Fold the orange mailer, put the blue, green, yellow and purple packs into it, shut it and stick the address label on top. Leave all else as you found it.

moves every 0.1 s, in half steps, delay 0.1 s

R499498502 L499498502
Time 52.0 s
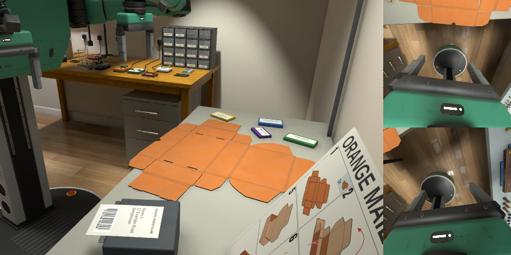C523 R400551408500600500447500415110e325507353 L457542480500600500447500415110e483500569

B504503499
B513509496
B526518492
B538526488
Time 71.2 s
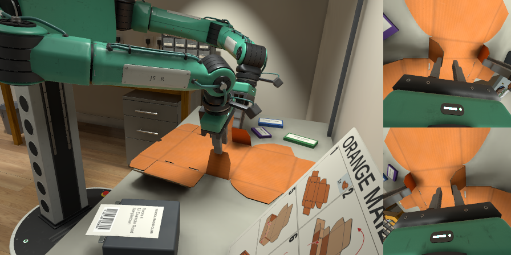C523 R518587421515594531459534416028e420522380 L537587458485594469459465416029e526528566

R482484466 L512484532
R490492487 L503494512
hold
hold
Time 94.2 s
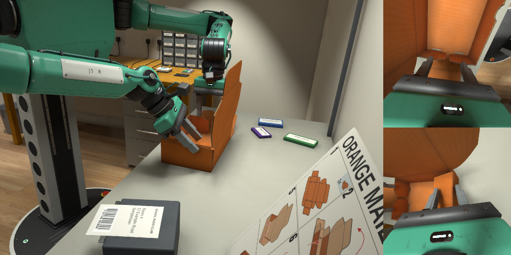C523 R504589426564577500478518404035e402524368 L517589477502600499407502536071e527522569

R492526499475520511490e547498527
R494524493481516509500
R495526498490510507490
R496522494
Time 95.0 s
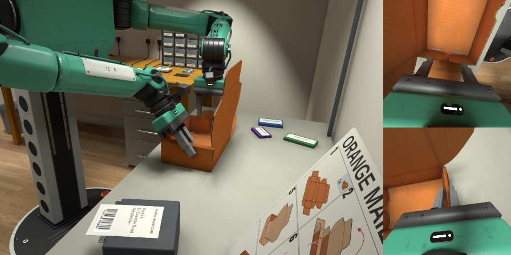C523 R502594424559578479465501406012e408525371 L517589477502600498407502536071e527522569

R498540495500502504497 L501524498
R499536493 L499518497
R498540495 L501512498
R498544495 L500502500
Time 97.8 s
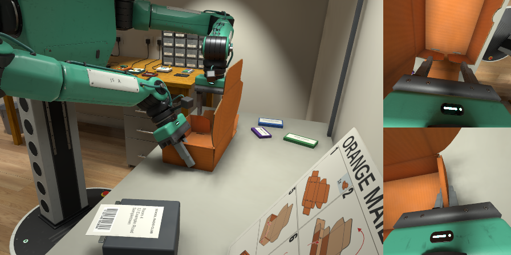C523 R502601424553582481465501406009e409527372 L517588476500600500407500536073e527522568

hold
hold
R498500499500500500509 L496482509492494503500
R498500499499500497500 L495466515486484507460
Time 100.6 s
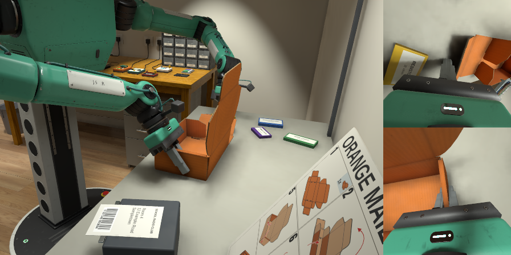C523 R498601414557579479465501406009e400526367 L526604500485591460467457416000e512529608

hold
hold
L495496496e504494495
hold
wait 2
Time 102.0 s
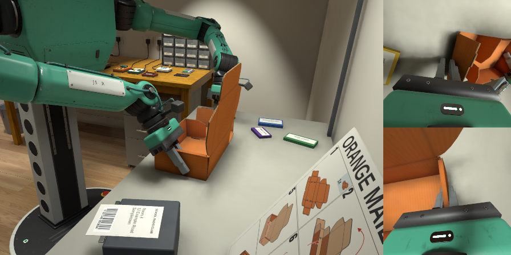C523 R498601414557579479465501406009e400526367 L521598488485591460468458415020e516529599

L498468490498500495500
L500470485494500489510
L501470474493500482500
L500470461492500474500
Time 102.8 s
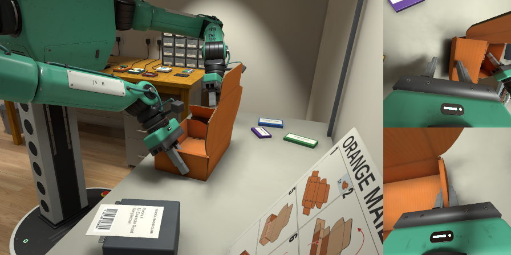C523 R498601414557580478464500407009e400526367 L521587474510586450455460420050e519528593

L498500440488498468500
L497506442489498466500
L494508449492498468500
L490510458495496472497
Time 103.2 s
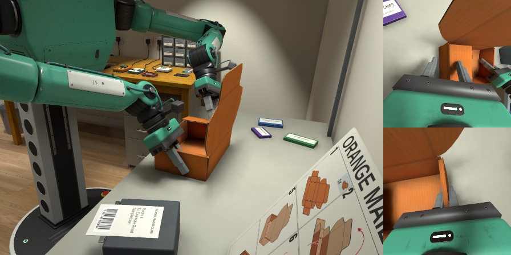C523 R498601414557580478464500407009e400526367 L520587463529577444447464423050e521534584

L490514474504490476500
L491516490516484479494e510518434
L492518499525480483500e513510427
L494520504530476487493e511508422
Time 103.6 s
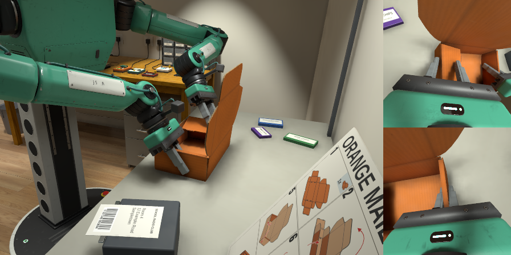C523 R498601414557580478464500407009e400526367 L519589459546576454450479416042e523538572

L496522509529476489500
L496524509526480492490
L499524513519486496500
L496524509512490499490
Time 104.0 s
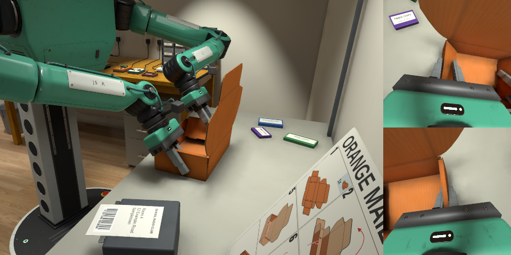C523 R498601414557580478464500407009e400526367 L518593461557578474462497407025e524540560

L500520511507496499500
L499524508504500502490
L500534511
L500542511
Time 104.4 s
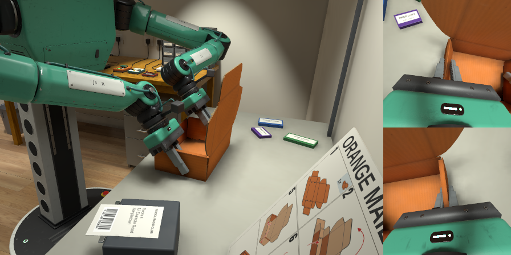C523 R498601414557580478464500407009e401526367 L519594463559577476464499407013e523541560

L500542509505498504496
L501534507
L501536507503500503500
L501540507
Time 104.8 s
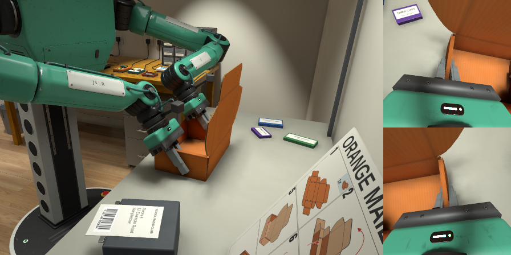C523 R498601414557580479464501407009e401526367 L519599463559577477464500407010e523543561

L503542508e497510503
L503546508e496512500
L503552508e493518501
L503556508502498501497e492522503
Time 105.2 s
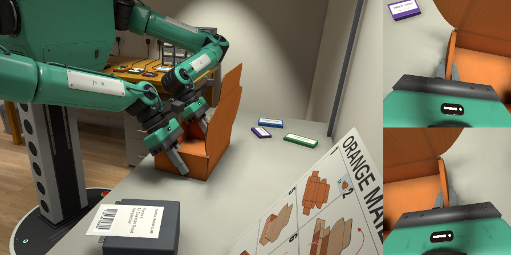C523 R498601414557580479464501407009e401526367 L518601463557579477464500407010e522543561

L506554507501498498506
L508550506
hold
hold
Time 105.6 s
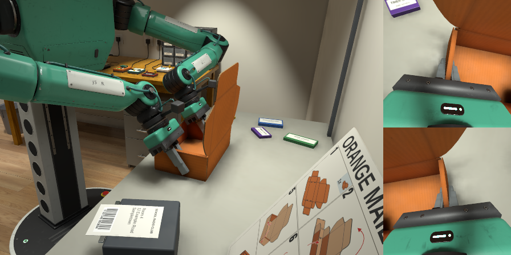C523 R498601414557580479464500407009e401526367 L518602464554581478464500407010e522543560

hold
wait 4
L503502499500500500500
hold
hold
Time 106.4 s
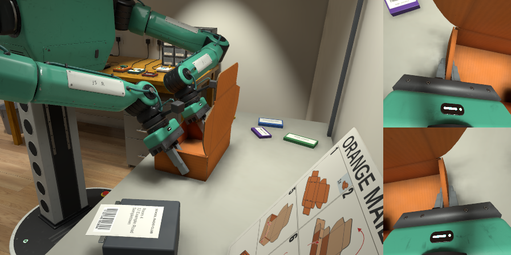C523 R498601413556580478464500407010e400526367 L518602463552583479463500407010e523543560

hold
hold
L498498499500500500500
hold
hold
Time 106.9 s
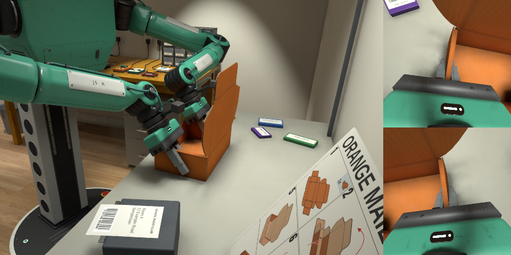C523 R498601413556580478464500407009e400526367 L518602464552583479463500407010e523543560

hold
L500500500498500499510
L500500500498500499509
hold
hold
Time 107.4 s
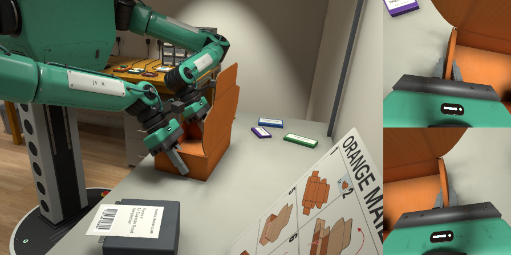C523 R498601413556580479464500407009e400526367 L518602463552583479463499407019e523543561

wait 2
R498516499499498497529 L503522503500500500520
R498506499 L504534506
R492484503 L498510510
R484456506 L487476514
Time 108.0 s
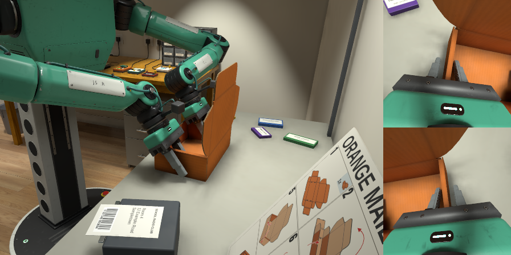C523 R498600414556580479464501407038e400525367 L518603464551584479463499407039e522544561

R475422511e481460485 L476428515e510472502
R468396512498498499492e479440484 L470390519497500497540e515452505
R463392505499484508500 L494398543503500508540
R465404491497468521500 L531432568507498518523
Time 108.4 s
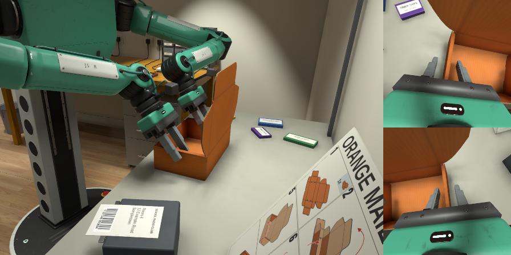C523 R493584415557580479466500406030e395514363 L513588467551583479463499407070e525536565

R474436475496454533500 L565476586509496524500
R482466466496444540500e478434495 L585506590510496526500
R487484461495438541500 L593522587510496531500
R488486462495438541500 L596522584511494534500
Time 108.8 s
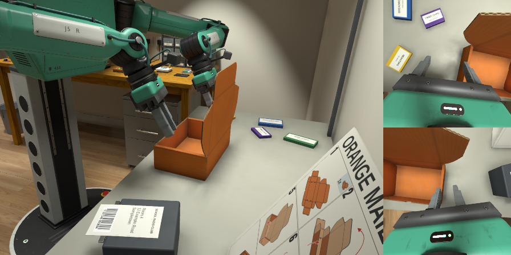C523 R488573409541591493501492400030e389500362 L528584485536592487466500406082e522529586

R486488463496438544500 L595520582511494534500e485480554
R485486460497438542500 L598516581511494534500e491484531
R480480452496444538500 L601514578510496531500e495490515
R476472446495454531500 L598516574511496529500e501498498
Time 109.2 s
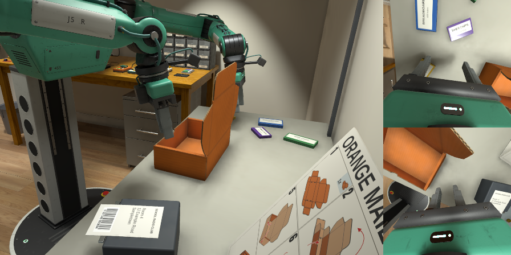C523 R485570401513599502545496411030e393497364 L548588502512599495470499405082e519526595

R478472451496470520500 L582534561509496524500e505510485
R483478464498482510500 L560554542507496518500e507520475
R489490480 L531560523506498511500e508520473
R494496493499498502500 L510548507
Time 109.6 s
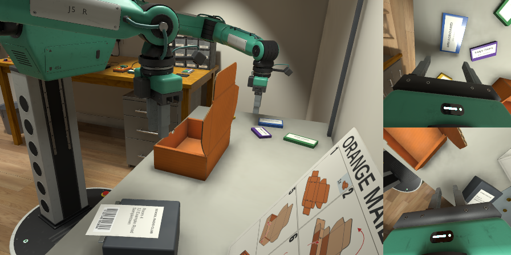C523 R482565392500600501562501421030e393495364 L564597514495600501472500404082e520528592

L499526502
R497498501 L497508501
hold
hold
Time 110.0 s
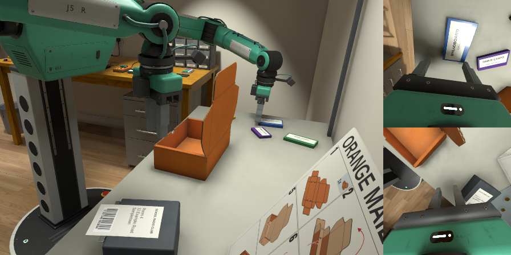C523 R482565392499600501562502422030e393495364 L565602514494600502472500404082e520529591

hold
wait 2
R494498499
R492498499 L496498500
hold
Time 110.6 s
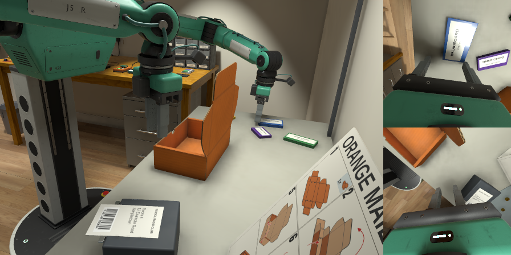C523 R481565392499600501562501422030e392495364 L565602514494600502472500404082e520529591

R496498500 L497498501
hold
hold
L516486488498512499494
L536474474497524497500
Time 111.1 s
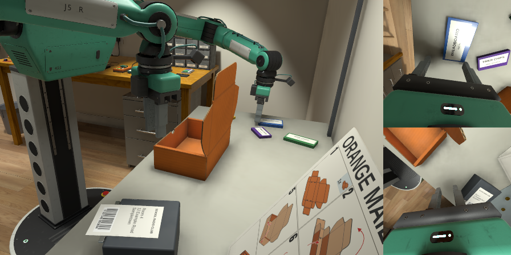C523 R481565392499600501562501422030e392495364 L565602514494600502472500404081e520529591

L542470469496540494500
L537472471495548491500
L533474475497538492500
L529478480498520495500
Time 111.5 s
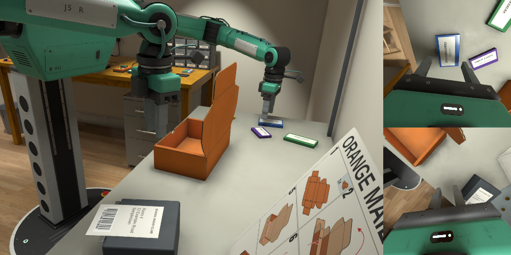C523 R481565392499600501562501422030e392495364 L574597508498600500446499416076e523528584

L516486488499508497500
L504494495
hold
hold
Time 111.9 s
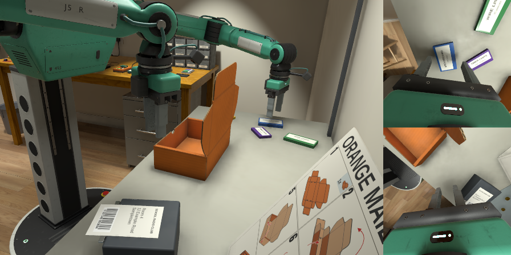C523 R481565392499600501562501422030e392495364 L577595506500600500441499419076e523528582

L494508504500480500500
L489518506500462500500
L485528509500452500500
L488530508500452500500e497510501
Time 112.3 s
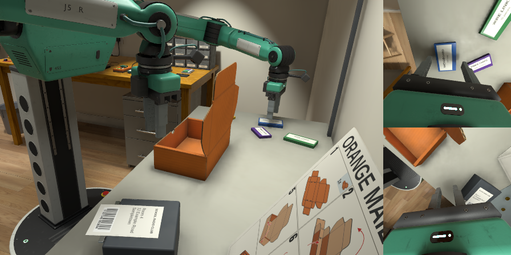C523 R481565392499600501562501422030e392495364 L575598507500600500460500408076e522530583

L490536507500468500500e500510496
L495534502500488500478
L496524500
hold
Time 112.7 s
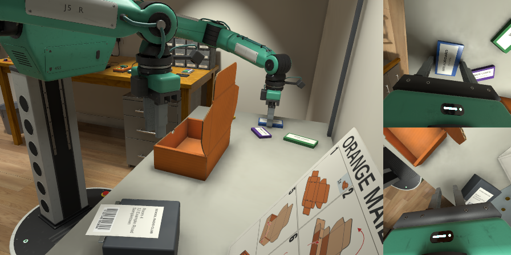C523 R481565392499600501562501422030e392495364 L574605507500600500473500404058e522532583

hold
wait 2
L496470500
L487442499
L457422489500502500500
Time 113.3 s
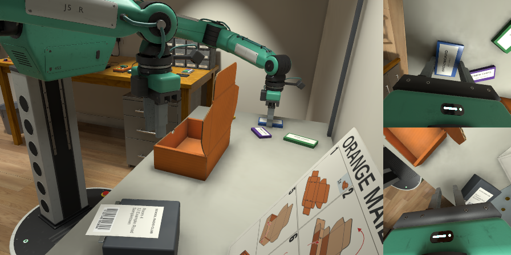C523 R481565392499600501562502422030e392495364 L574602507500600500473500404058e522530585

L421424480
L394440473500504500500
L379460468e499490508
L373474461501504503500e502494495
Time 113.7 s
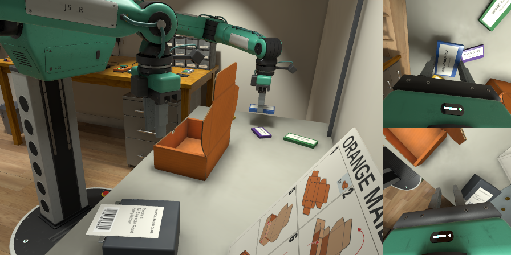C523 R481565392499600501562501422030e392495364 L558588503501600499471500404058e521526590

L374478453501504503500e506500481
L378480446501504503500e511506465
L380482440500504500500e514508454
L383482433500504500500e517510437
